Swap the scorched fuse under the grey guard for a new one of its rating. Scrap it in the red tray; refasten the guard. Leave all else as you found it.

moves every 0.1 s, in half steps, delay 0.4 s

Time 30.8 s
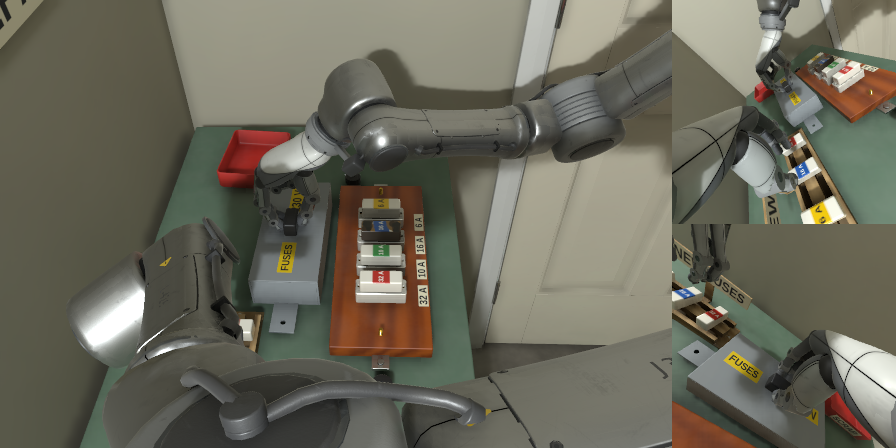C545 R476659413500600500400500505014t516534634i525564635m506564636r489547560e585630431 L456653355500600500495500400037t514476634i525423635m507423636r489457571e495557267

Rt502527490
Rt502527490
Rt502527490
Rt502527490 L504498501
Rt502527490 L505498503
Rt502527490
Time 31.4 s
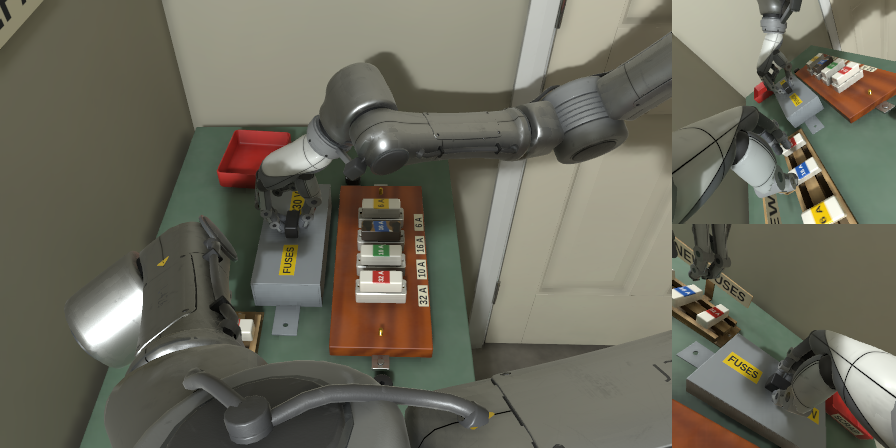C545 R476660413500600500400500505014t516534634i525564635m507564635r489547560e585631431 L456653355500600500495500400037t514476634i525423635m507423636r489457571e495557267

Rt502527490
Rt501527490
Rt501525491i498489496m499486493
Rt500511497i499495498m500494497 L504508499
Rt500499500i501500500m500500501 L504522499
Ri500501500m500501500 L502530500
L500530500
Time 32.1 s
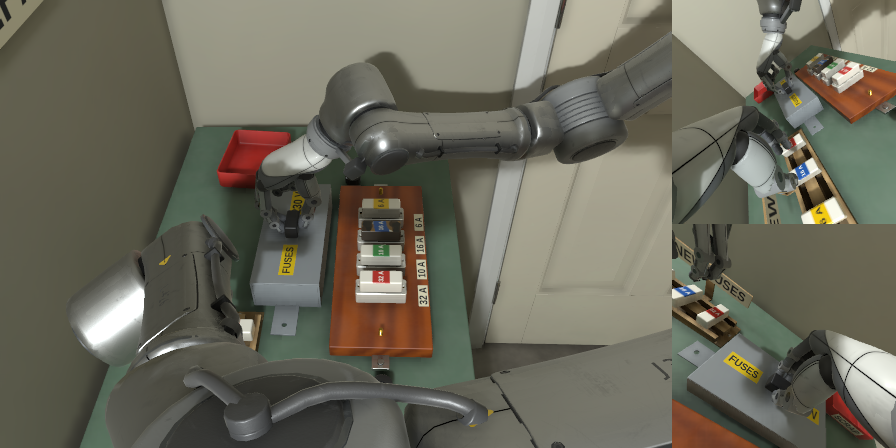C545 R476660413500600500400500505014t516534634i525564635m507564635r489547560e585631431 L456653355500600500495500400037t514476634i525423635m507423636r489457571e495557268

Rt500500499i500501500m500501499 L502528500
Rt500499500i500502500m500502500 L504526499
Rt499495500i500506500m500507500r500499502 L504524499e500518514
R502496500t499491500i500509500m500511500r500498505 L504524499
R502484500t498490500i500511500m500512500r500499506 L502522502
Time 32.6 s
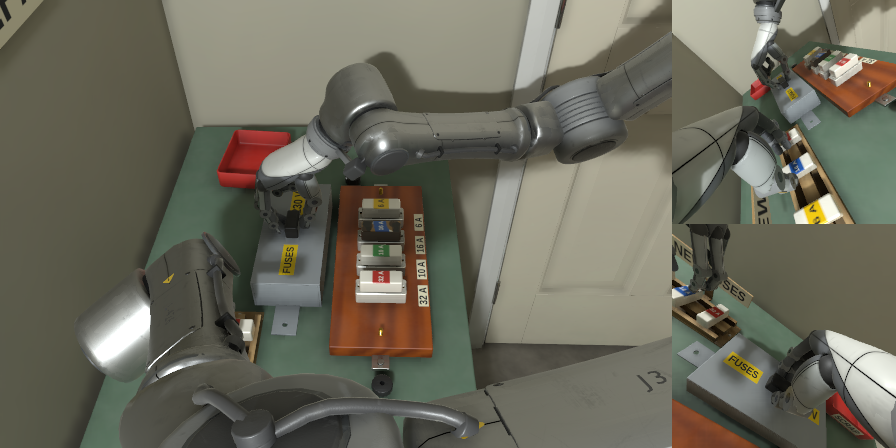C545 R476660413500600500400500505018t515531634i525566635m507565636r489547560e585631431 L456660355501600500495500400037t514476634i525423635m507423636r489457571e495562269

R502470500t498490500i500512500m500512500r500499506 L504522501
R508458501t498491500i500512500m500511500r500499505 L502512502
R518452501t498490500i500512500m500511500r500498504
R538460498t498489500i500511500m500511500r500499503
R562478496t499491500i500509500m500509500r500499502
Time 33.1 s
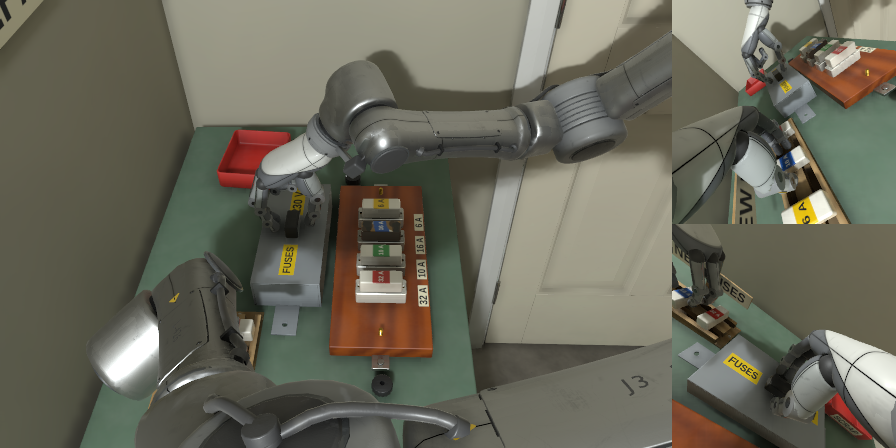C545 R476658413500600500400500505039t514522634i525576635m507578635r489545565e585631431 L457667355500600500495500400037t514476634i525423635m507423636r489457571e496567271

R576494495t499495500
R580500494
R582504494
R582506494
R574510494
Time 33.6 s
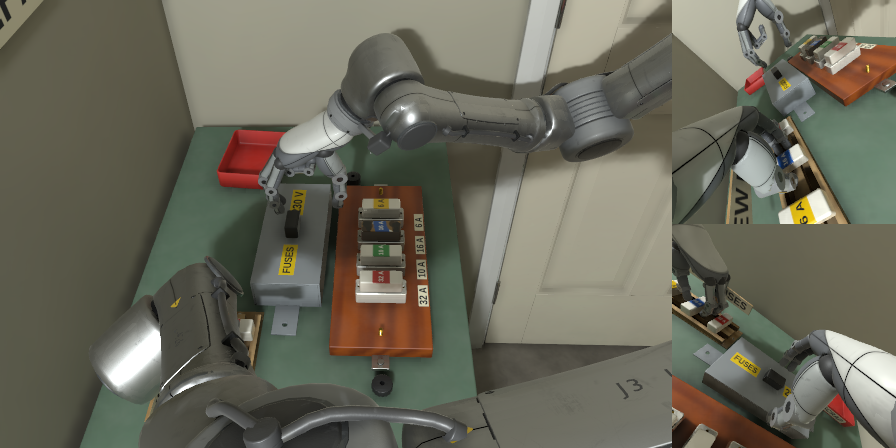C545 R486650412499600500400499505070t512507634i525594635m507594635r489543571e588632433 L456668355500600500495500400037t514476634i525423635m507423636r489457571e496568271

R560514496
R542522497
R526528498
R512530498
R506532499
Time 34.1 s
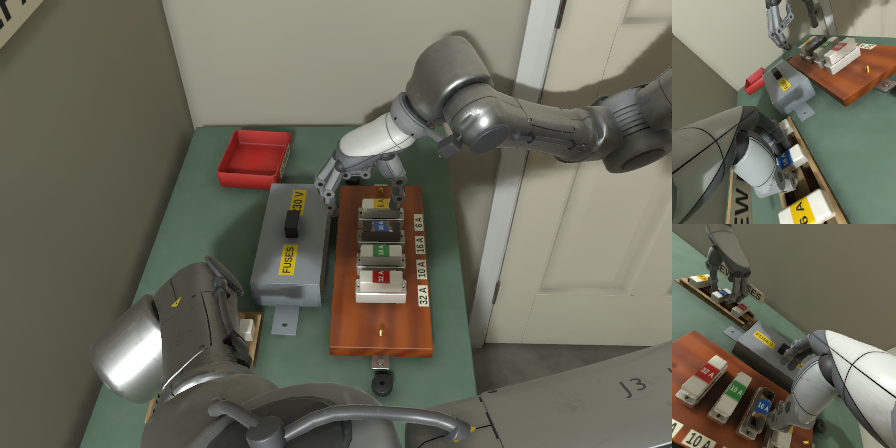C545 R506651411499600500400499505072t511506634i525595635m507595635r489543571e605639434 L456668355500600500495500400037t514476634i525423635m507423636r489457571e496568271

R504530499
R502528502
R502516502
R502506500
R502500500
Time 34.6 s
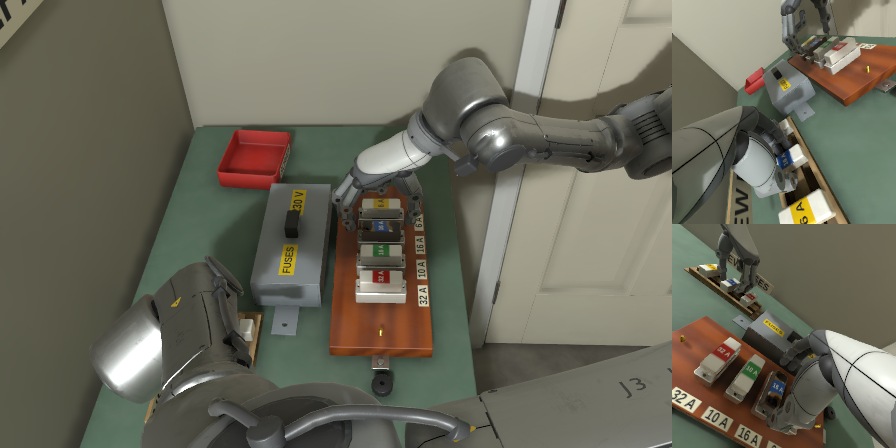C545 R510659411500600500400500505072t511506634i526595635m507595635r489543571e613641433 L456668355500600500495500400037t514476634i525423635m507423636r489457571e496569271

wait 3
Rt500503500i500497500m500498500 Lt500497500i500503500m500503500
R502500500t501505500i500494500m500495500 L504500499t501495500i500505500m500506500
Lt501495500i500505500
Rt501504500i500495500m500495500 Lt501495500i500505500m500506500
Rt501504500i500495500m500495500 Lt501496500i500505500m500506500
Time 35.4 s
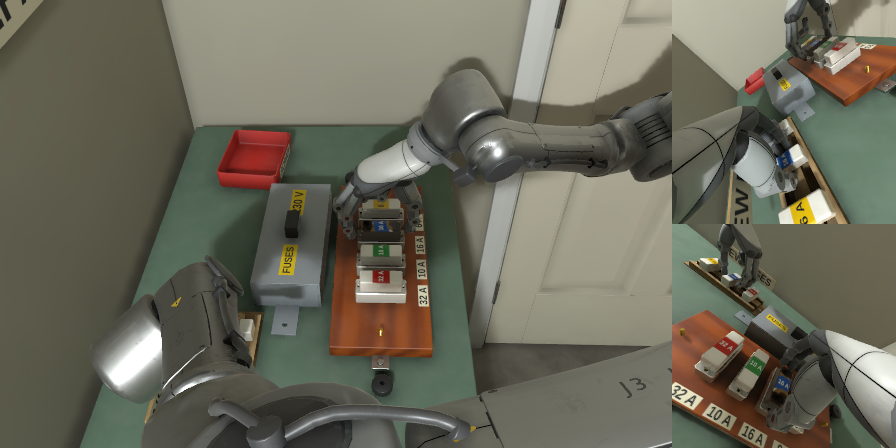C545 R510662411500600500400500505072t511507634i526595635m507595635r489543571e615642432 L456668355500600500495500400037t514476634i525423635m507423636r489457571e496569271

Rt501504500i500495500m500495500 Lt501496500i500505500m500506500
Rt500499500i500495500m500495500 Lt501496500i500505500m500503499
Rt500499500i500501500m500498500 Lt500498500i500501500
Rt501511499i500495500m500495499r500500499 L502498500t501488496i499505498m500506497r500499499
Rt502522497i499490499m500490497r500500497 Lt502477492i498510496m499511495r500500497
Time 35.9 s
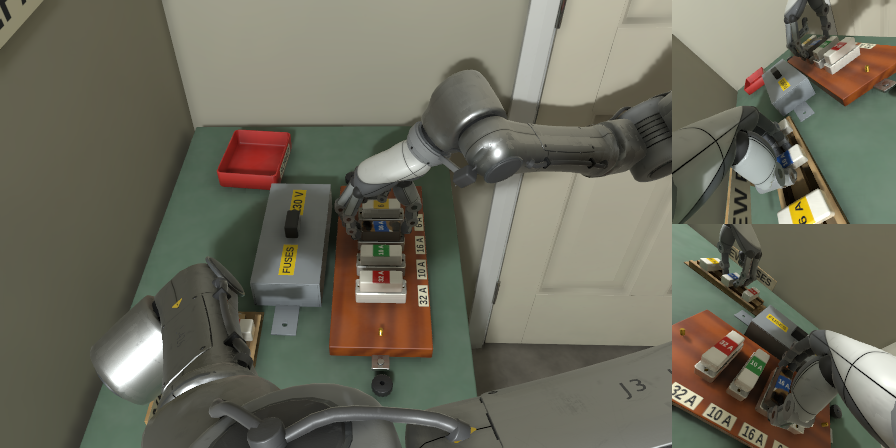C545 R510663411500600500400500505059t512512634i525587635m507588635r489543571e615642432 L457668355500600500495500400022t515469634i525431636m507431636r489457571e496569271

Rt502531494i499485498m499486496 Lt503471489i498514495m499515494
Rt502529495r500500497 Lt503472490r500500497
Rt503537491i498480496m499481495r500500497 Lt503473490r500500497
Rt506555479i497470492m499471490r500500497 Lt503473490r500500497
R502494502t508562472i497465490m499467487r500500497 Lt503473490r500500497
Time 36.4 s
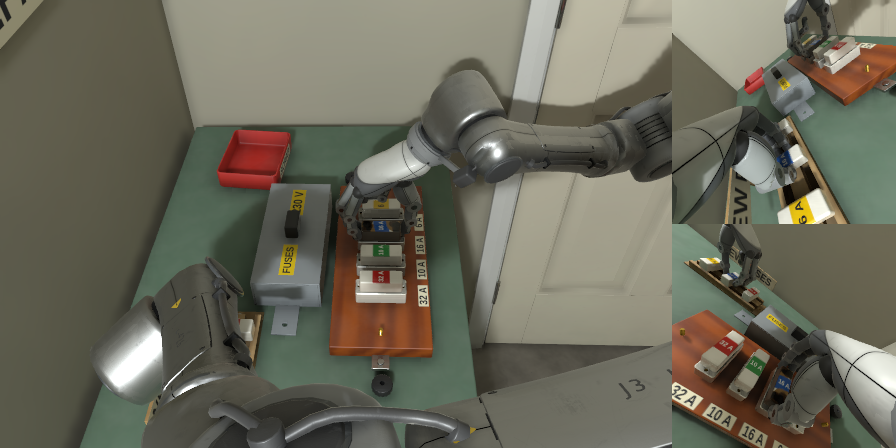C545 R510663411500600500400500505055t513514634i526585635m507585635r489543569e615642432 L456669355500600500495500400019t516467634i525432635m507432635r489457569e496569271

R502490502t509564470i497464489m499466486r500501497 Lt502473490r500499497
R502484500t509563470r500501497e490496510 Lt502473490r500499497
R502478500t509564470r500501497 Lt502473490r500499497
R502474500t509564469m498467487r500501498 Lt502473490
R502474500t509565468 Lt502473490r500499498
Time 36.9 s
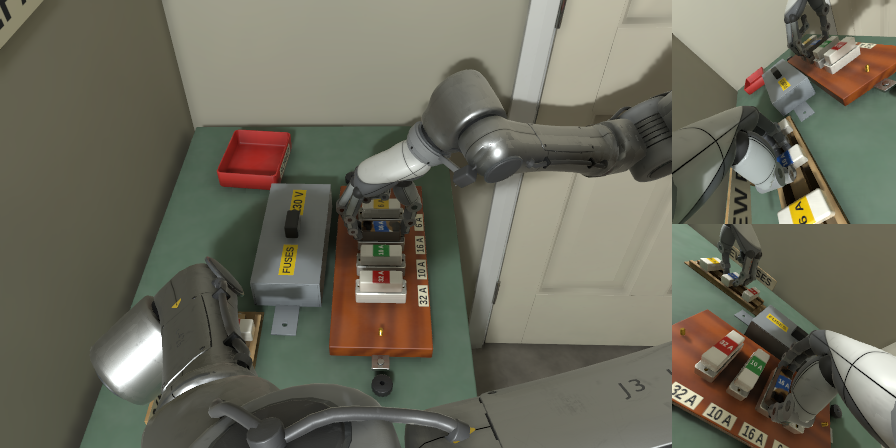C545 R510663411500600500400500505053t513516634i526585635m507585635r489543565e615642432 L456669355500600500495500400018t516467634i525433635m507433635r489457565e496569271

R504478499t509566468r500501499 Lt502473490
R504482501t509566468r500502499 Lt502473490r500498499
R502480502t509566468 Lt502473490
R502474500t509566468 Lt502473490
R502470500t509566468 Lt502473490
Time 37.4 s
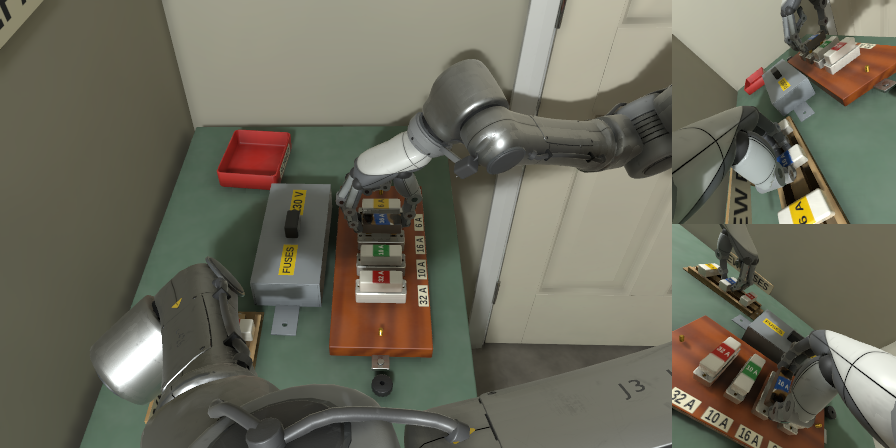C545 R510658411499600500400499505053t513514634i526583635m506583635r489545561e614641433 L457668355500600500495500400018t516467634i525433635m507433636r489455561e496569271

R502480500t509566468 Lt502473490
R502492500t509566468 Lt502473490
Rt509566468 Lt502473490
Rt509566468 Lt502473490
Rt509566468 Lt502473490
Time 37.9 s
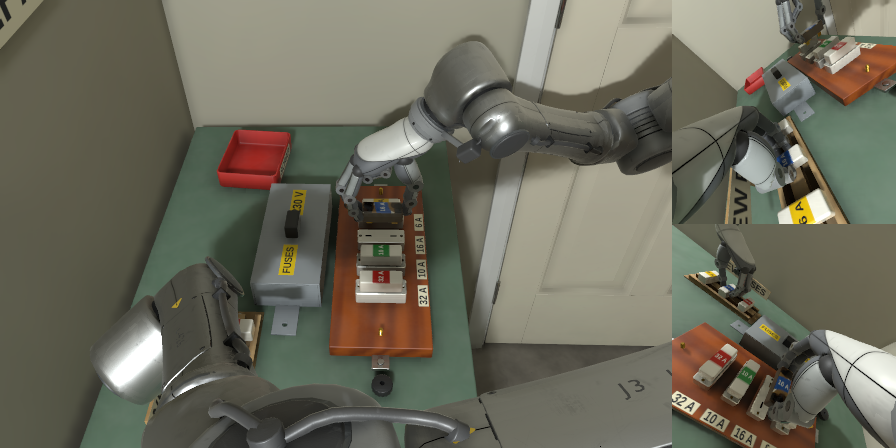C545 R510652411500600500400500505053t513514634i526583635m506583635r489547560e611640434 L456668355500600500495500400018t516467634i525433635m507433636r489453560e496569271

Rt509566468 Lt502473490
Rt509566468 Lt502473490
Rt509566468 Lt502473490
Rt509566468 Lt502473490
Rt509566468 Lt502473490
R502498502t509566468 Lt502473490
Rt509566468 Lt502473490
R499492504500502500500t509566468 L502490500t502473490
R492478512498506500500t509566468m499468488 L502480500t501473490
R476476528498512500500t509566468 L502466500t501473490
R456484552500518500500t509566468 L504456499t501473490
R441494569502522500500t509566468 L507440505t501473490e495456495
R432498576502526500500t509566468 L512422512t501473490e495440495
R430500579500528502500t508566468 L527422528t501473490
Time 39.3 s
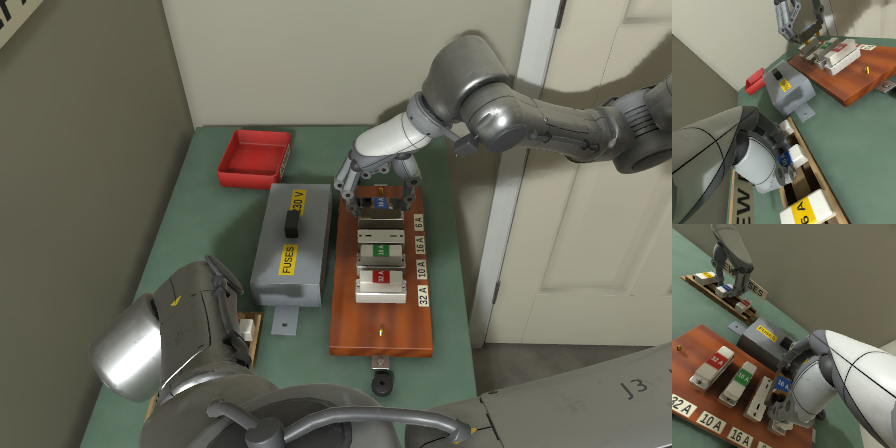C545 R509650412500600500400500507053t513514634i526583635m506583635r489547560e609640434 L456667355500600500495500400018t516467634i525433635m507433636r489453560e496568271

R431498581500530502500t508566468 L551444548t501473490
R431498581500532502500t508566468 L568470564498498500500t501473490
R431498581502532502500t508566468 L573486573t501473490e490452571
R431500581502532502500t508566468 L574494575t501473490e493456578
R428500579502530502500t508566468 L577498574t501473490e495484568
